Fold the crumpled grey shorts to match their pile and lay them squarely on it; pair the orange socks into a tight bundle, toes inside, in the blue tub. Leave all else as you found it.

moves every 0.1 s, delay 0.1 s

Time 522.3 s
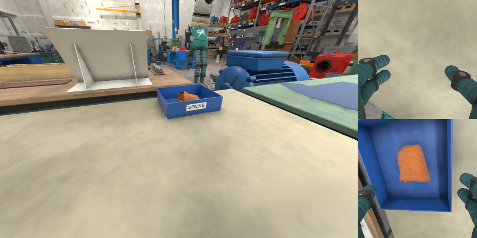C529 R520525385495598519524520405120t500431646i512568647m488567647e578449327 L417536268500600500542500591083t500551646i512450647m488450647e394464199 E462530

R505485482499506500500t500496499 L496486491t500518500i500483500m500483500
R505485483499506500500t500498499 L496486491i500489499m500489499
R505485482498506500500 L497486491t500505499
R504485482498506500500m500501500 L497486492t500502500
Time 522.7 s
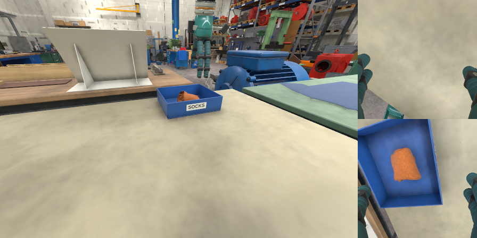C529 R522518377497598519515519403126t500426646i512574647m488573647e583445324 L415530264500600500542500591126t500573646i512428647m488428647e393461194 E462530

R505486482498506499500 L496486492
R500489479498507500500 L497487492500505500500
R494493476497508500500 L498488492500509500500
R491494475497508500500e498493498 L499489493500510500500
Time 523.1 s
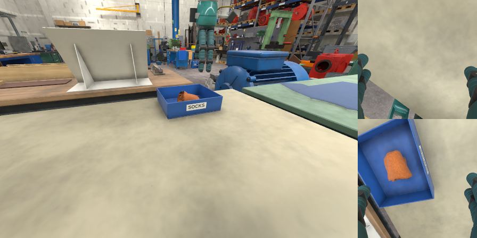C529 R523513368499599516505517401126t500425646i512574647m488574646e588442322 L414524260500600500546500589126t500575646i512426647m488426647e392458189 E462530

R490495475497508500500e497492498 L499489493500511500500
R491495475497508500500 L499488493500511500500
R491496474497508500500 L499489492499511500500
R491494475497508501500 L499488493499511500500
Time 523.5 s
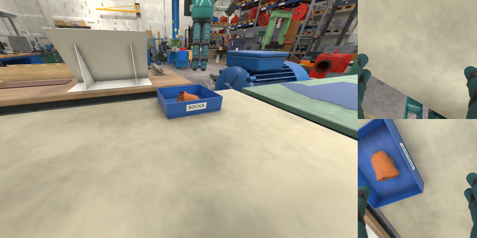C529 R519511357500599513493513401126t500425646i512574647m488574646e587440321 L414520257500600500560500580126t500575646i512426647m488426647e392456186 E462530

R491495475497508501500 L499489493500511500500
R491496474497508501500 L499489493500511500500
R491495474497508500500 L499488492500510500500
R491495475497508500500 L499488493500510500500
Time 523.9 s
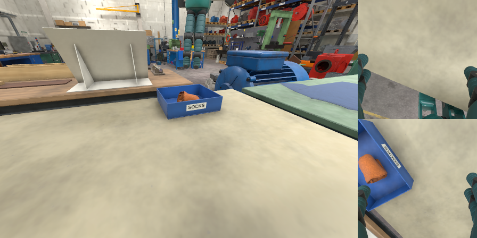C529 R515509346500600509481509402126t500425646i512574647m488574646e586438321 L413515254500600500572500569126t500575646i512426647m488426647e392454183 E462530

R491495475497508501500e495494499 L499488493500511500500
R491495475497508501500e495492498 L499489493499511500500
R492494474497508500500 L500489493499511500500
R492495475497508500500 L499488493500511500500
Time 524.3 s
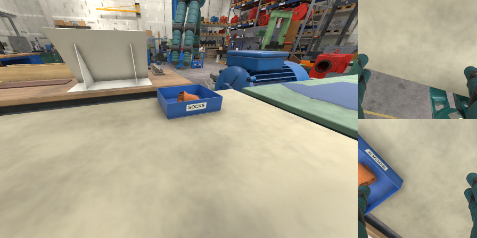C529 R511506335500600505469505405126t500425646i512574647m488574646e585436320 L413510251499600500582501557126t500575646i512426647m488426647e392452179 E462530

R491496475497508501500 L499489493500510499500
R491495475497508501500 L499489493500510499500
R492495476497507500500 L499489493500510500500
R495497485498504500500 L499493495500507500500
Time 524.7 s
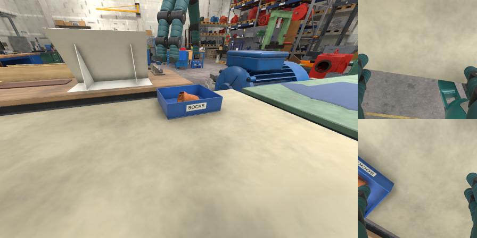C529 R508504324500600501458501409126t500425646i512574647m488574646e582434320 L413505248500600500590500543126t500575646i512426647m488426647e392450176 E462530

hold
hold
hold
hold
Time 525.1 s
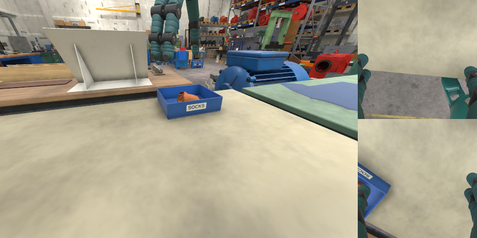C529 R507504322500600500456500410126t500425646i512574647m488574646e581433320 L413504247500600500592500539126t500575646i512426647m488426647e393449175 E462530

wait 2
L501501499
hold
L500500500
hold
E502500
E516499
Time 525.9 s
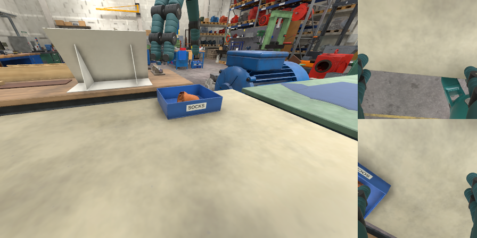C529 R507504322500600500456500410126t500425646i512574647m488574646e581433320 L413504247500600500592500540126t500575646i512426647m488426647e393449175 E462530

E543497
E577494
E609492
E633490
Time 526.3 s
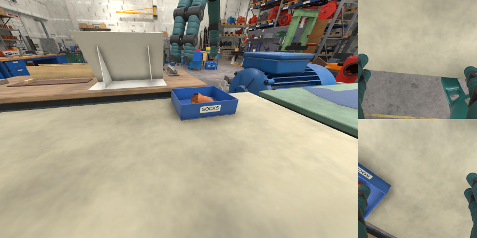C529 R521504321500600500443500418126t500425646i512574647m488574646e594434308 L417504260500600500597500526126t500575646i512426647m488426647e386450191 E470529

E644489
E642488
E628489
E601492
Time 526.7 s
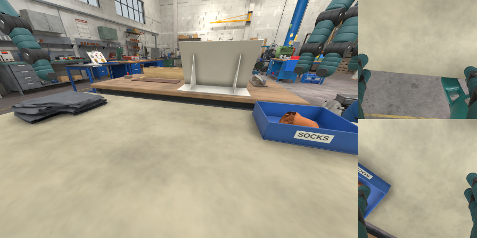C526 R570505296500600500407500463126t500425646i512574647m488574646e624435246 L449505303500600500595500468126t500575646i512426647m488426647e386451263 E504527

E566495
hold
hold
hold
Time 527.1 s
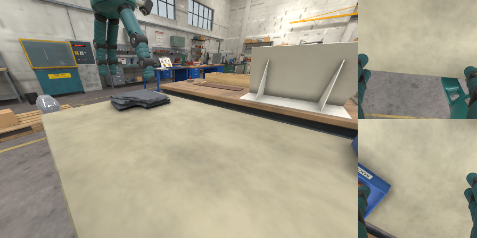C525 R590506270500600500400500497126t500425646i512574647m488574646e623435204 L479506318500600500578500437126t500575646i512426647m488426647e406451302 E524525

hold
hold
hold
hold
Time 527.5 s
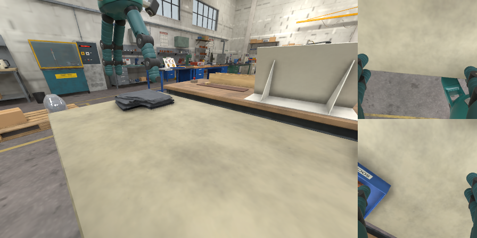C525 R590506269500600500400500499126t500425646i512574647m488574646e622435202 L481506318500600500577500436126t500575646i512426647m488426647e407451304 E525525

hold
hold
hold
hold
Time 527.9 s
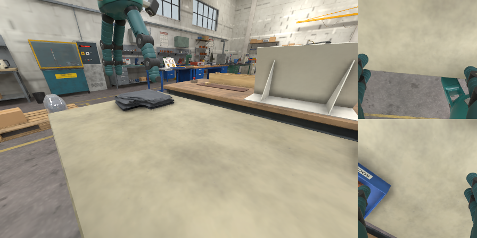C525 R590506269500600500400500499126t500425646i512574647m488574646e622435202 L481506318500600500577500436126t500575646i512426647m488426647e407451304 E525525

done
